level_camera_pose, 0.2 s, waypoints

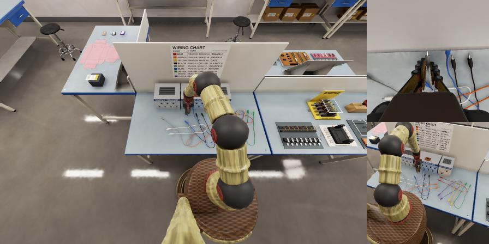R 41 1036 617, 0 100 2, 100 0 1, 10. Base. Head 0 63. Camera 1084, 0 90 44, 100 0 0
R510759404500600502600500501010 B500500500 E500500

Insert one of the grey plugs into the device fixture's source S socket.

R510759405500600503600500501000
